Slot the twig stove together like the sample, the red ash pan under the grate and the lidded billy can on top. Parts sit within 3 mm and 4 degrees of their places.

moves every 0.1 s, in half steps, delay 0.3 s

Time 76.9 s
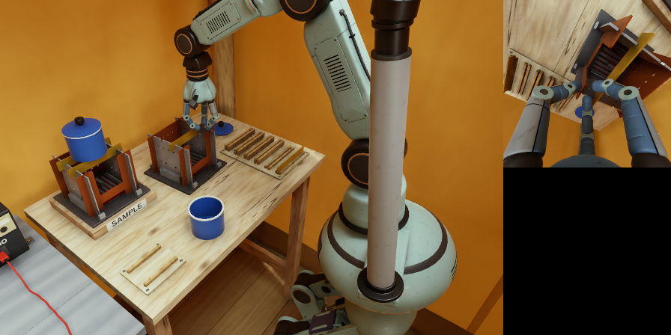C538 R466644486502600501416501554020t500482646i515509646m485509646e530541443

R596536511500504500500
R594536512
R596540511499502498500
R594540512499502498500
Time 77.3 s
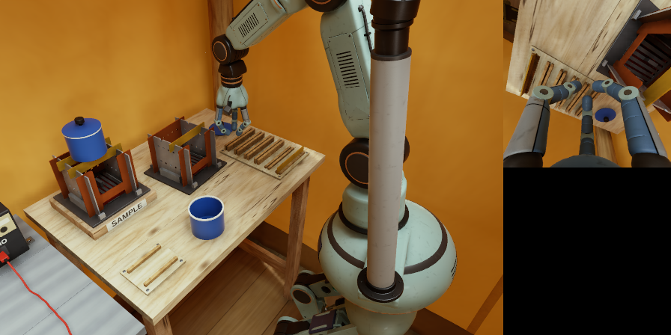C538 R488651489500600500417500556020t500482646i516509646m485509646e539536441

R592542513500502500500
R590544511500502500500
R585546511
R569544508499502498500
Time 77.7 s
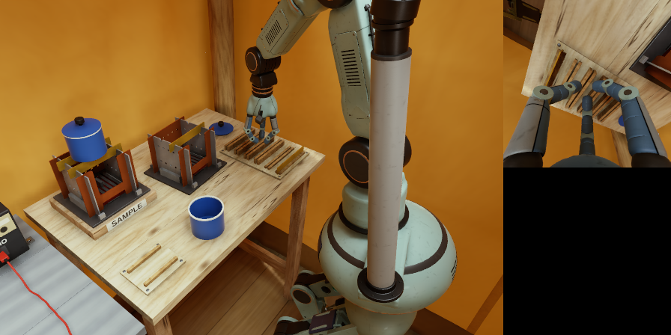C538 R509659492500600500418500558020t500482646i516509646m485509646e544535441

R548538503
R522522502
R506508500502500499500
R500500500
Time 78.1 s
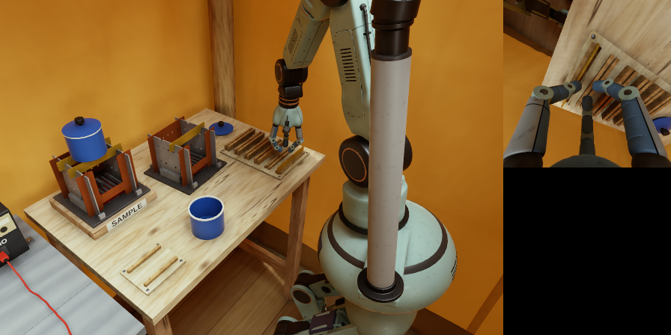C538 R527669495499600499419500559020t500482646i516509646m485509646e545536447

hold
R499502503
R498512501
R498524501
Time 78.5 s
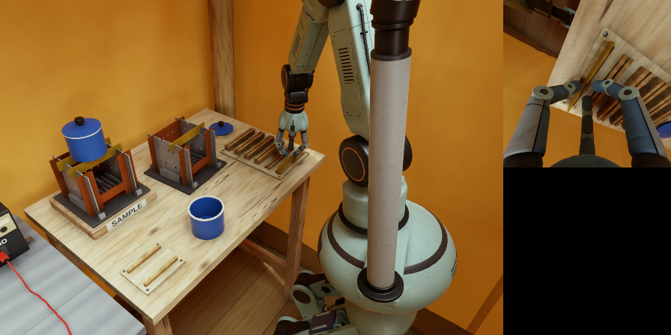C538 R530672495500600500419500559020t500482646i516509646m485509646e545537449

R498526501
R498522501
R500514500
hold
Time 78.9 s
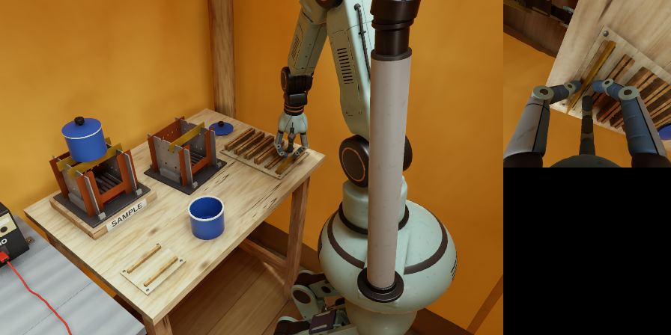C538 R529676495500600500419500559020t500482646i516509646m485509646e543539452

hold
hold
Rt500504500i496498500m504497500
hold
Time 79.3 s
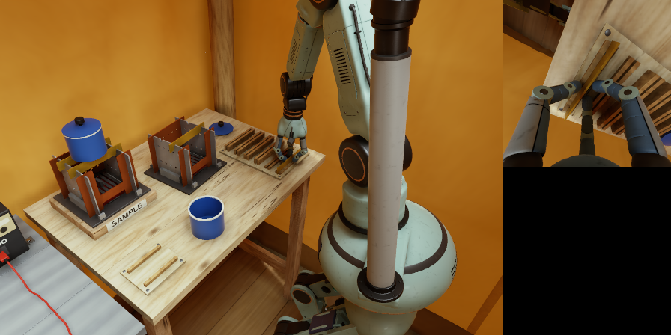C538 R529678495500600500419500559020t500482646i516509646m485509646e542540454

Rt500504500i496498500m504497500
Rt500504500i496497500m504497500
Rt500504500i496497500m504498500
Rt500504500i496497500m505498500
Rt500499500i495498500m505497500
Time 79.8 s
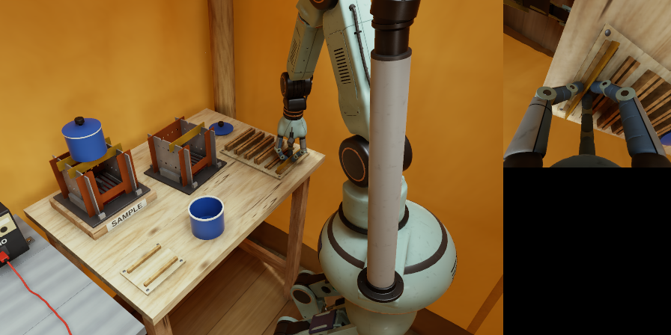C538 R529678495500600500419500559012t500486646i512507647m488507647e542539454

Ri495497500m503498500
Rt500506497i494496496m506496496
Rt500518491i481489485m519489485
Rt500526484i471484473m529483473
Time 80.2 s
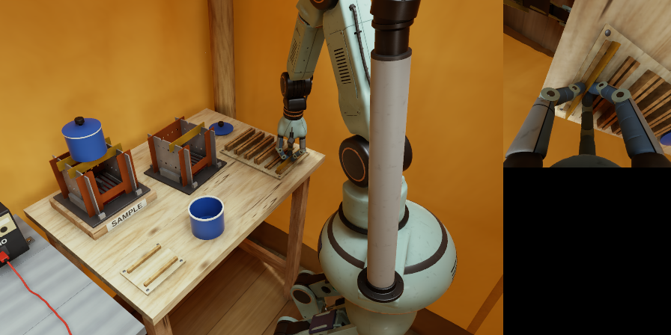C538 R529678495500600500419500559004t500488647i508505647m493505647e542539454

Rt500527482i469482470m531482470
R497484499
R496456500
R478434499
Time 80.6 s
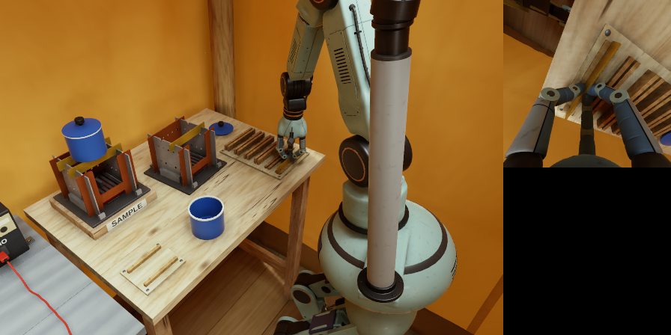C538 R529678495500600500419500559000t500490646i505503646m495503646e542540454

R452424499
R431428498500498500500
R418436498501496502500
R411446497501496502500
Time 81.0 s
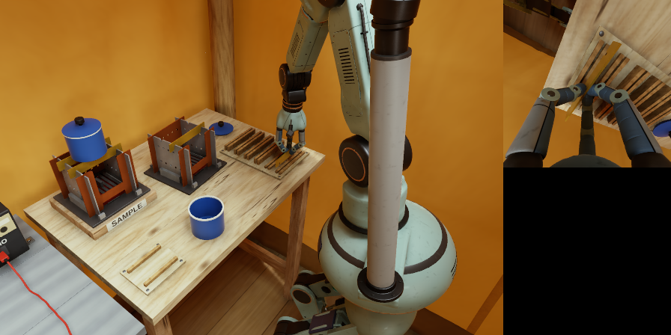C538 R527669495500600500419500559000t500490646i505503645m495503646e545536446

R408450498500496500500
R405456497498496501500
R401460498499496503500
R401464498501496502500
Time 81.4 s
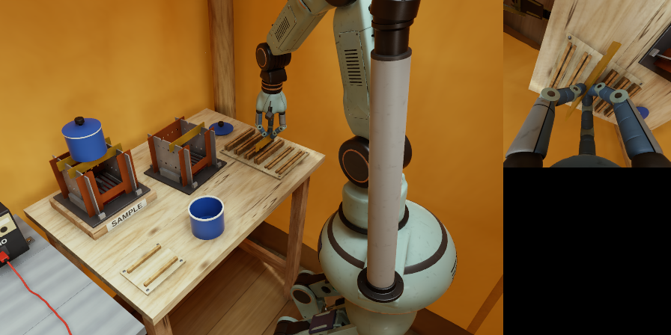C538 R508654494500600501418499557000t500490646i505503645m495503646e545534439

R403466498501496502500
R399470497
R397472498498498501500
R397476498
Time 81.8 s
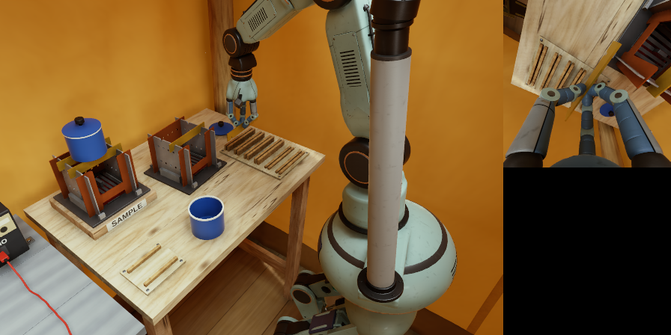C538 R489646493500600501416499555000t500490646i505503645m495503646e541536441

R397480498
R397488498
R397496498
R412508499
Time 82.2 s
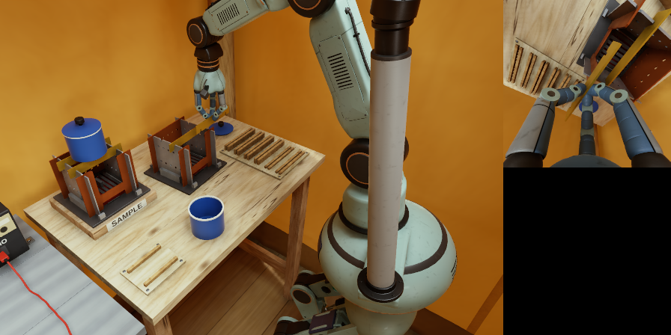C538 R466639492500600500415500553000t500490646i505503645m495503646e531541445

R436524500
R464524501
R487512500
R499502498
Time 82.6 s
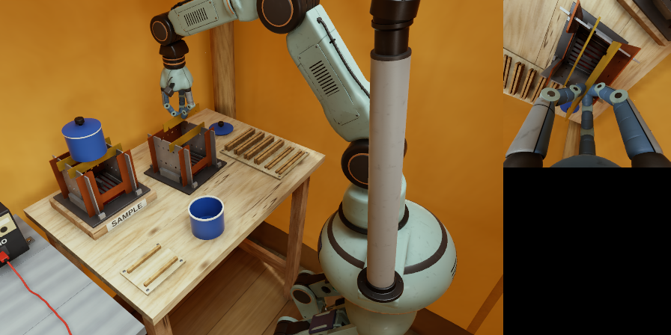C538 R444639491500600500415500553000t500490645i505503645m495503646e517551450

R502500499501500502500
hold
hold
R501510497
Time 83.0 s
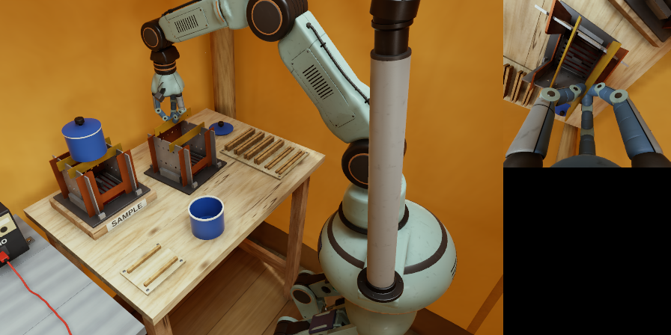C538 R440642491500600500415500553000t500490646i505503645m495503646e513554451

R501520497502500499500
R501526497
R501526497
R500526500
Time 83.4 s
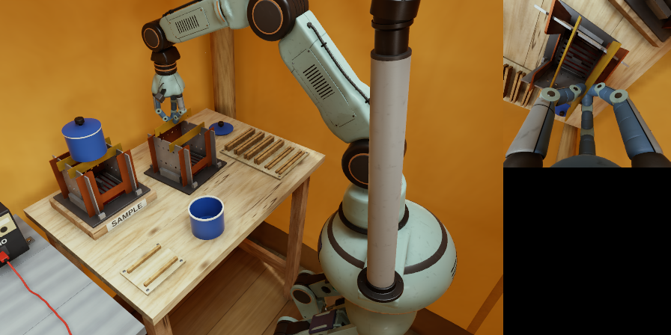C538 R440643491499600501415499553000t500490646i505503645m495503646e513554451

R500524500
R500516500
hold
Ri470483472
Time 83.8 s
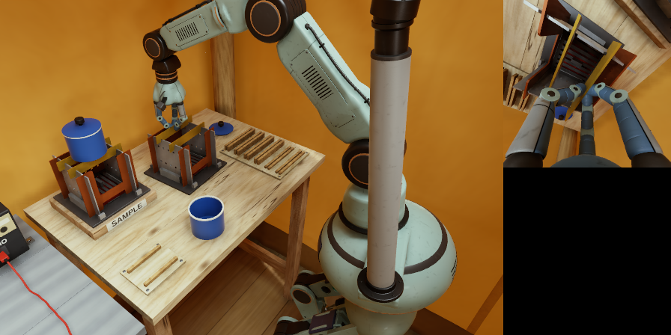C538 R440649491500600501415499553000t500490645i505503645m495503646e512555451

hold
Rt500520488i476486480m524486480
Rt500507496i491495494m509495494
Rt500499500i501500500m499500500
Rt500497500i502501500m498501500
Rt500496500i504502500m496502500
Rt500492500i507504500m492504500
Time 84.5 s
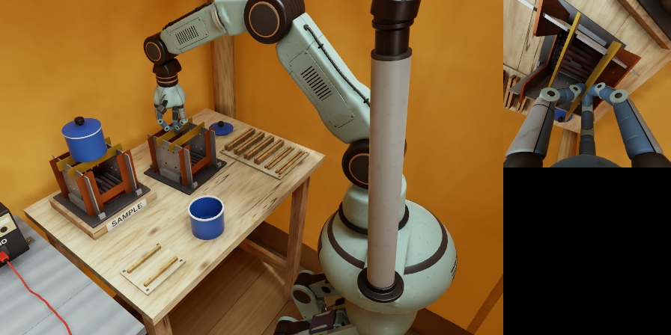C538 R440650491500600501415499553000t500490646i505504646m495504646e512556452

Rt500492500i507504500
Rt500498501
Ri503501501m497501501
hold
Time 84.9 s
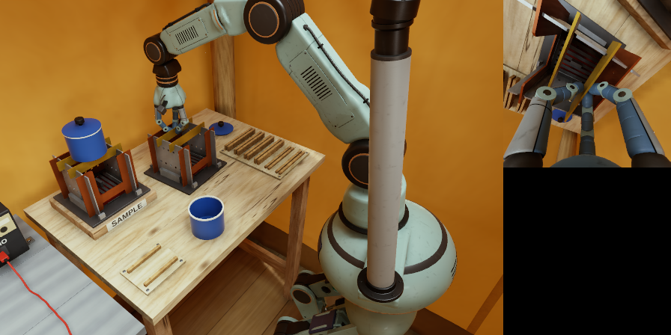C538 R440651491500600501415499553013t500483646i511507646m489507646e512556452

hold
hold
R502472499t500498500i502501500m498501500
R508448493498500501500
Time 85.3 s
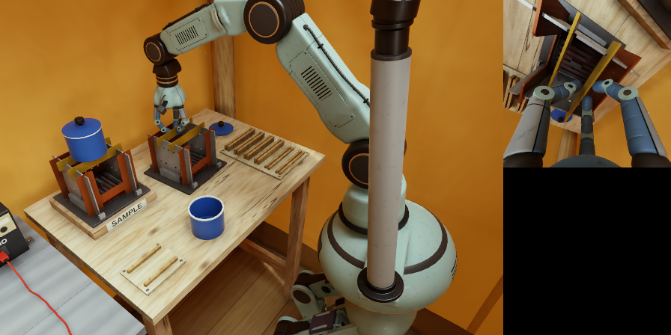C538 R440651491500600501415499553019t500482647i515509647m485509647e512556452

R534452470490502508500m498501500
R557470451480506516500
R562488443475508520500
R556502443474508522500
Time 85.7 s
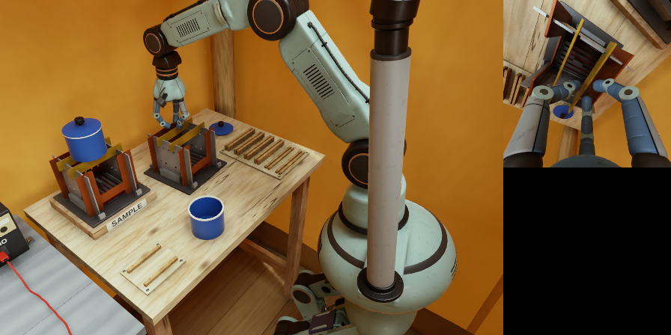C538 R441644489498600500416499553022t500481647i517510647m483509647e514553451

R548512439472508523500
R545516436470508522500
R539518434470508522500
R532520432472508521500
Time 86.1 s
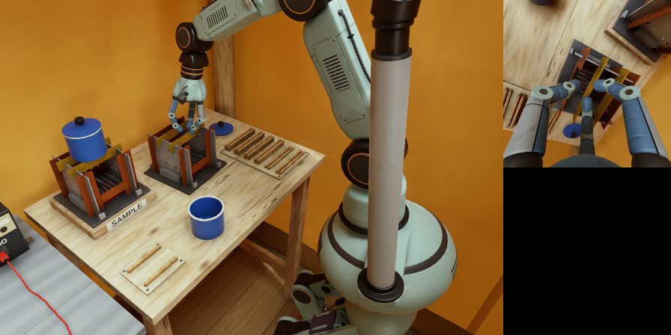C538 R455642474480596480420496560024t500480647i517510647m483510647e531541444

R525524431472508521500
R521524430472508523500
R516526428472508523500
R511528426470508522500
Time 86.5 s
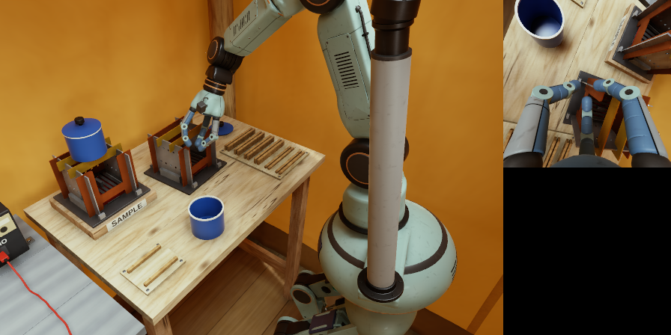C538 R462646459463585462425496566024t500480647i517510647m483510647e537537441

R503532428472506521500
R499536428474506522500
R498536437480506516500
R496532455490504508500
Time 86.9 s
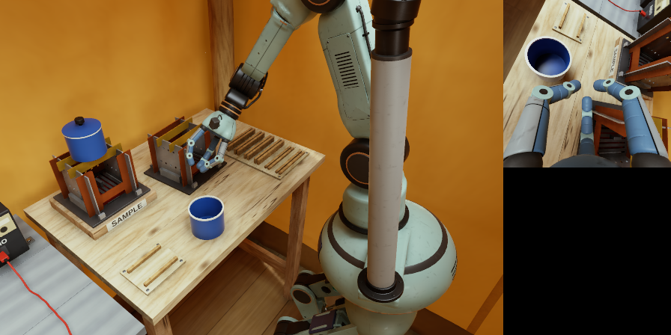C538 R464651445449570450429499570024t500480647i517510647m483510647e537537442

R497520474495500504500
hold
hold
hold
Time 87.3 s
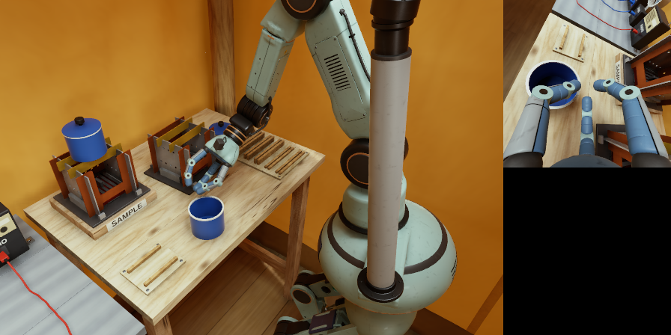C538 R464658432441558444432500573024t500480647i517510647m483510647e530542445

R498516501
R497532499499502503500
R497538499
R500536500
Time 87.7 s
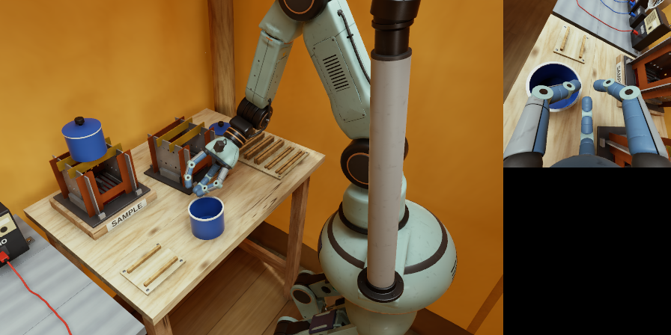C538 R464659432441557444431500573024t500480647i517510647m483510647e528542446

R500534500
R500530500
R500516500
hold
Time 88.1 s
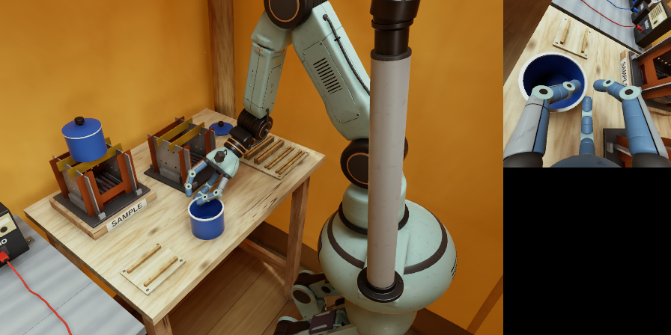C538 R463667432440556444432500573024t500480647i517510647m483510647e522547450

hold
Rt500506500i495497500m505497500
hold
Rt500506500i495497500m505497500
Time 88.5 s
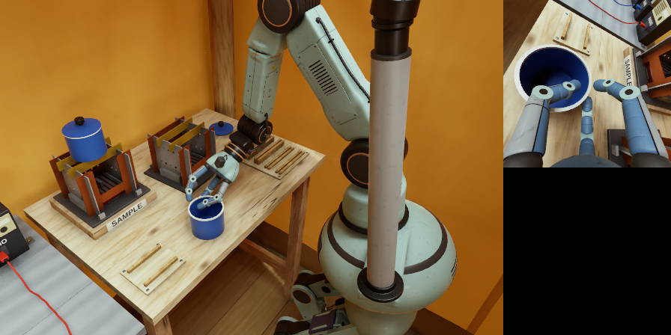C538 R463670432439556444432500573024t500480647i517510647m483510647e519550453

Rt500506500i495497500m505497500
Rt500506500i495497500m505497500
Rt500504500i495497500m506497500
Rt500500499i494497499m502499499
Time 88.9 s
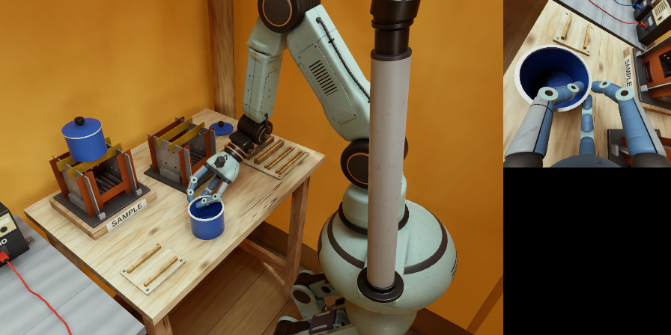C538 R463670432439556444432500573012t500487647i512507647m488507647e519550453

Rt500503499i498498499m503498499
Rt500514493i487491491m514491491
Rt500524486i475485479m526484479
R500496500t500529479i468481469m532481469
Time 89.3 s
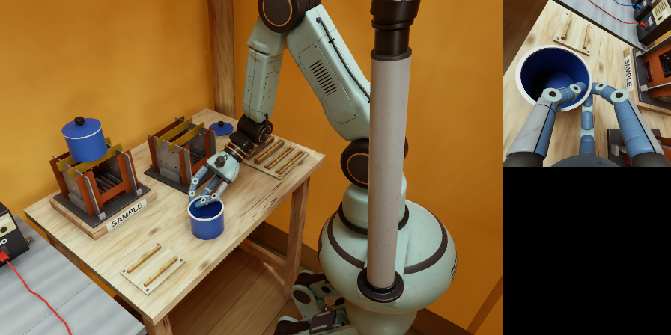C538 R463670432439556444432500573004t500489647i507505647m492505647e519550453

R500474500t500528480i470481470m530481471
R501446504500502500500t500527481i470481471m530481471
R508426516497510499500
R516416530496518500500
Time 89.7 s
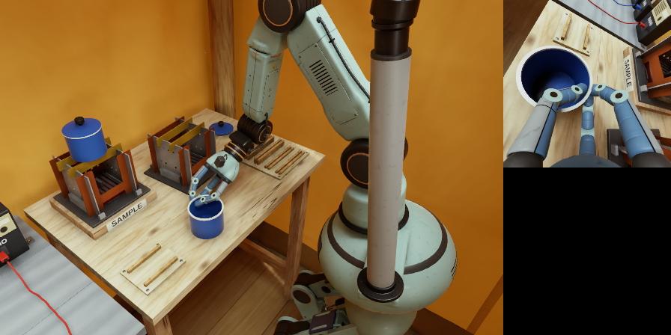C538 R463669432440556444432500573000t500492646i505504645m495505646e519550452

R519422544496528500500
R518434553493532498500
R516442560493534498500
R514450567493536498500
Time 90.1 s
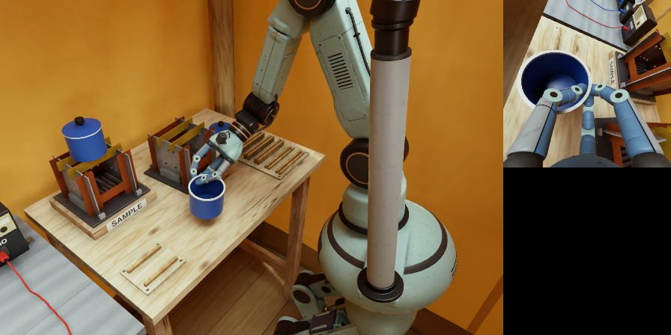C538 R465652437434556449440501580000t500492646i505504645m496505645e533540445

R511458570493536498500
R506460574493536498500
R498464575493536498500
R492468576495534498500
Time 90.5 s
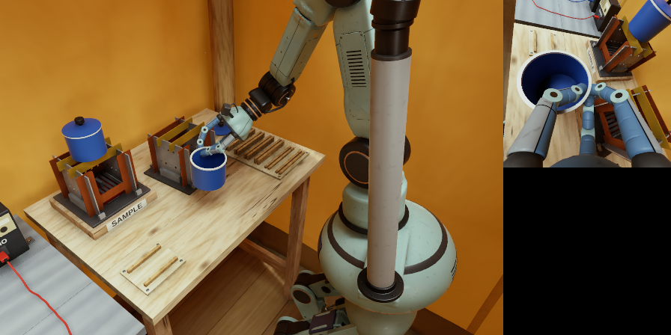C538 R468640451424555466463507593000t500492646i505504645m496505645e546534436

R484472578496534500500
R478474579494536500500
R473478576493536498500
R464482575495536498500
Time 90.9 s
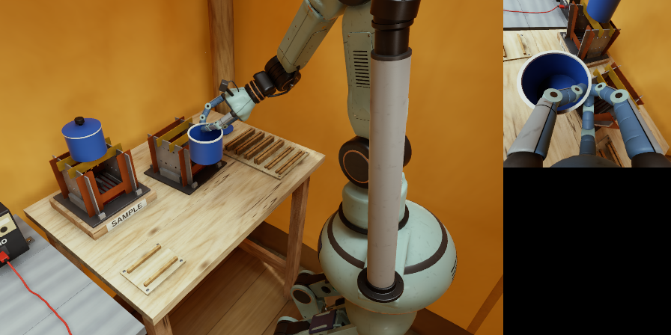C538 R467633469418555484489512599000t500492646i505504645m496505645e550532432

R455486574496534500500
R449492570496532500500
R453502558497522499500
R464510541498510501500
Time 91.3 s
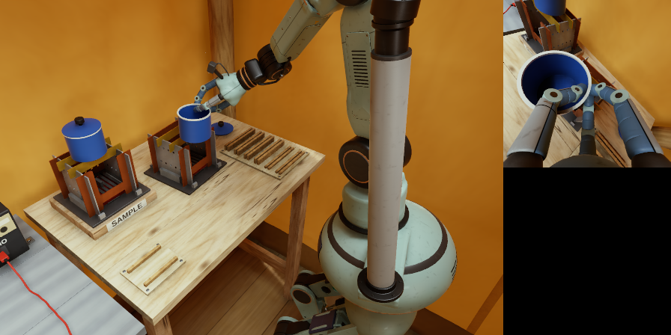C538 R460628486417555504515516597000t500492646i506504645m496505645e550532433

R479508525
hold
hold
R501500497
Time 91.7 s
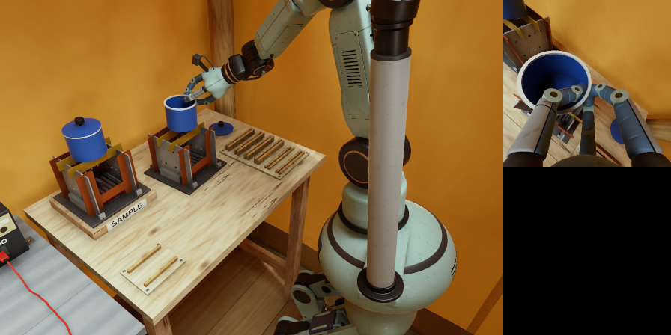C538 R450629499418556513528519594000t500492646i506504645m496506645e543535440

R499502498
R497510497501500497500
R496516495500500496500
R496520495500500496500
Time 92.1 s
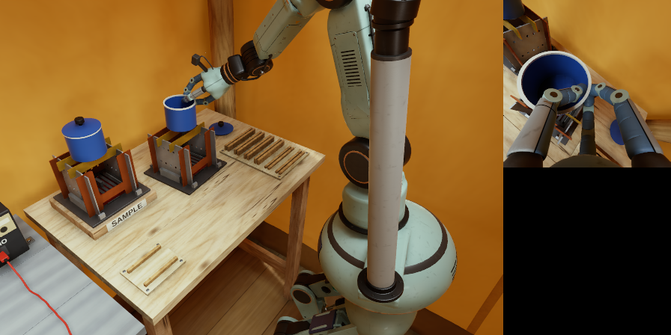C538 R450629498418556514528518594000t500492646i506504645m496505645e543535440

R497520497
R499512498
R500504500
hold
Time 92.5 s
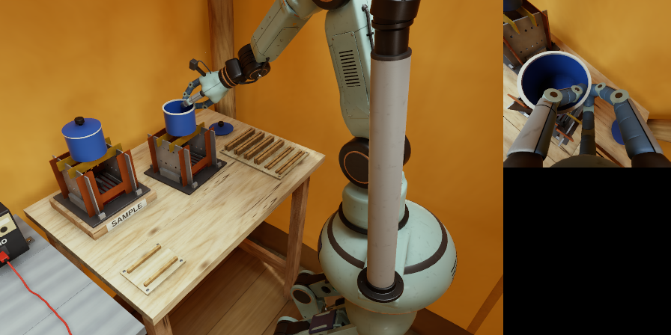C538 R449634497420558514529517594000t500492646i506504645m496505645e541536442

hold
R500502500499500498500t500515492i483490488m516489488
Rt500501500i499500500m501500500
Rt500498500i502501500m498501500
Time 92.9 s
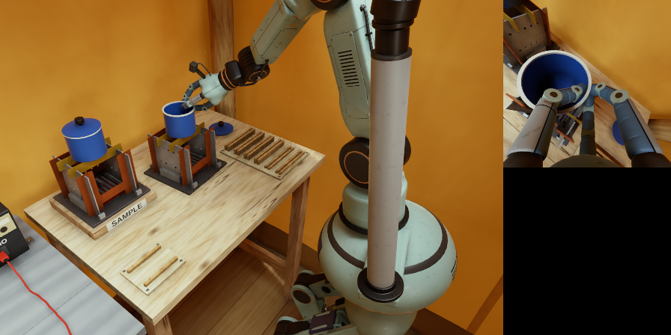C538 R449634497420558514529517594000t500492646i506504645m496505645e541536442

Rt500496500i503502500m497502500
Rt500490499i508504500m491504500
Rt500489499i508504500m489504500
Rt500493500m491502501
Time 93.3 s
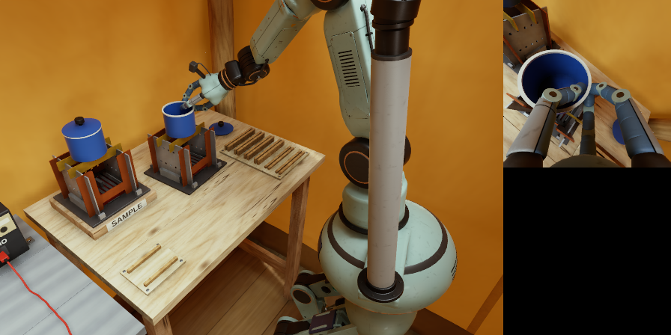C538 R450634497420558514529517594003t500490647i508505646m494507646e541536442

Rt500498500i504502500
hold
hold
R500476500t500494500i507504500m493504500
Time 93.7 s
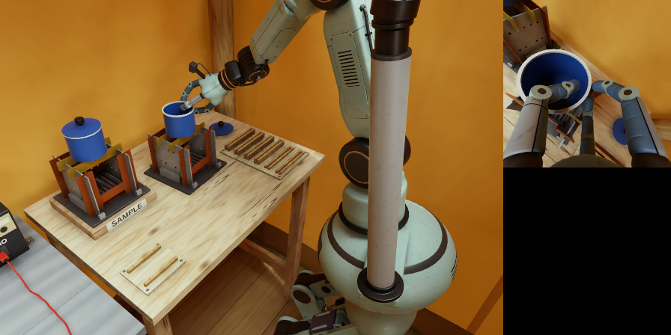C538 R449634497420558514529517594022t500479646i516509646m484510646e541536442

R502454506500502500500
R512464526494510502500t500495500
R519488546487520505500
R519510551481524507500m499500500
R519520544478526508500
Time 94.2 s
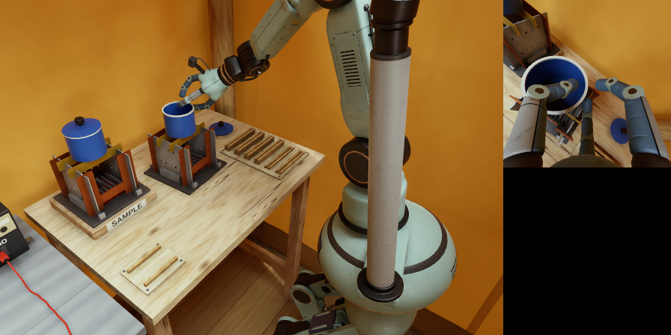C538 R450628499420558515530517594035t500474646i522513646m478513647e544535439

R517524539476526509500
R516526537476526511500
R517526539474526512500
R516526537474526512500
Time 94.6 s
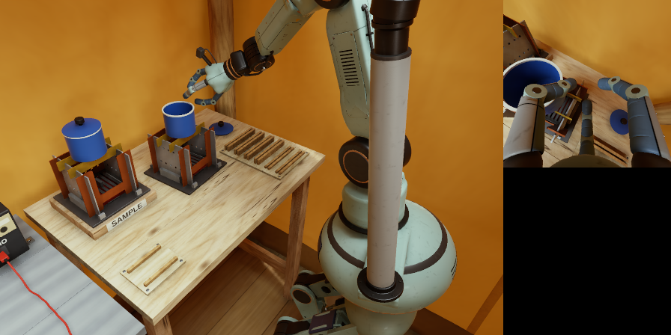C538 R454630508420557520543531585038t500473646i524514646m477513647e542536443

R516526537476526511500
R516528537476526511500
R515530535474526512500
R513530536475526514500
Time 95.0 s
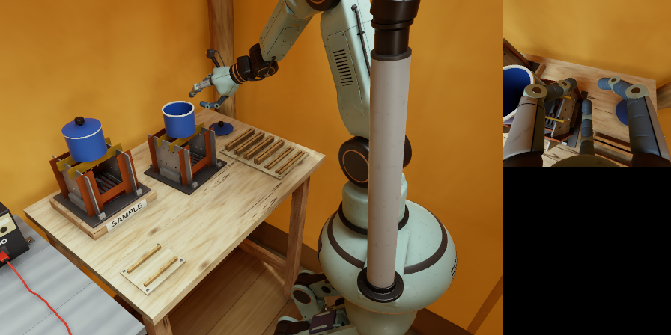C538 R457635517420555525555550567038t500473646i524514646m476513647e540539449

R513530536477526513500
R515530535477526513500
R515532535477526513500
R516534537478526515500
